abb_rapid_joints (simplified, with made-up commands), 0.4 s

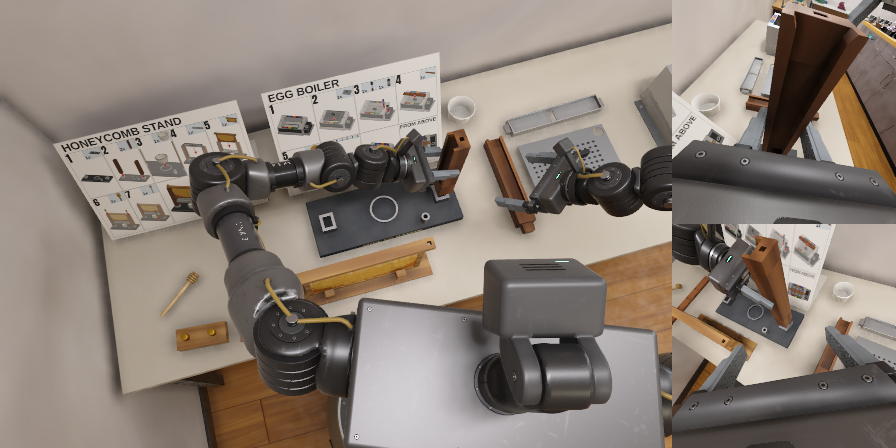R joints 97 44 -118 129 -24 -23 99, 477 -109 287, 35 60 -72, 87 -50 0, 110. L joints 62 37 -96 103 -6 -6 64, 538 21 211, 33 -84 -42, -93 -37 1, 44. Torso joints 855. Base. Camera 10 161 1284, 32 8 -95, 12 -99 -5
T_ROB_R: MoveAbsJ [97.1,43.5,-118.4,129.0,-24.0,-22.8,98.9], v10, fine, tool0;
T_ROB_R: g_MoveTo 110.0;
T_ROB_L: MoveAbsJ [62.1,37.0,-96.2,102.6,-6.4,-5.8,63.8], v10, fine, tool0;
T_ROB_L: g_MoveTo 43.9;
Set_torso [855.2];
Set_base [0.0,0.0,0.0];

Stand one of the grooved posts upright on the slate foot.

T_ROB_R: MoveAbsJ [97.0,43.5,-118.4,128.9,-24.0,-22.7,98.9], v10, fine, tool0;
T_ROB_L: MoveAbsJ [60.9,36.5,-96.3,101.2,-5.5,-5.1,62.5], v30, fine, tool0;
T_ROB_L: g_MoveTo 33.7;
